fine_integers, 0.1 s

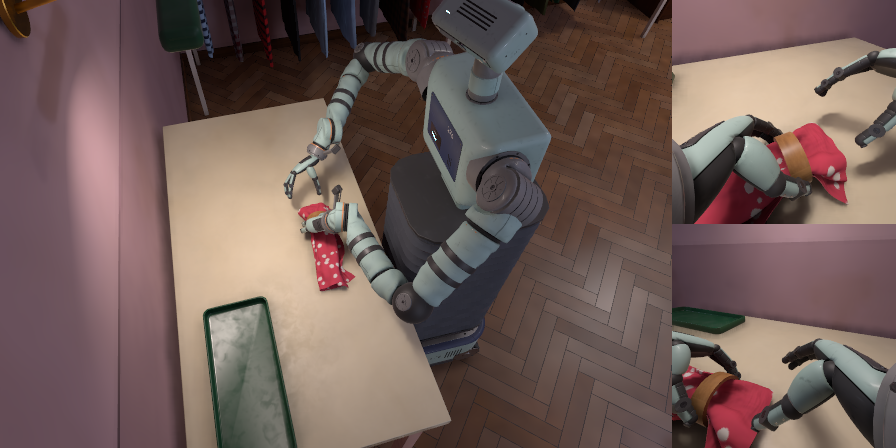R 415 -154 68, 7 68 -73, 100 -2 7, 75, tips 13 -5 105, 18 83 106, 3 84 105. L 391 -69 34, -24 -61 -75, -95 0 31, 58, tips 13 -5 105, 17 -76 106, 4 -75 105. Base. Camera 528 728 1133, -14 -57 -81, -97 23 0
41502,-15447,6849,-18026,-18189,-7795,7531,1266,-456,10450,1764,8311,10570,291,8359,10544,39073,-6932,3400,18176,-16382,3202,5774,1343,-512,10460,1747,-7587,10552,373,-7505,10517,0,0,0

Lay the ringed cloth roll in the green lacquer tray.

39983,-13448,7264,-18962,-19221,-6552,7562,1274,-447,10452,1763,8313,10569,296,8353,10542,39089,-6947,3411,18174,-16380,3206,4327,1548,-3039,10151,1760,-5857,10490,366,-6810,10497,-9,-12,-1
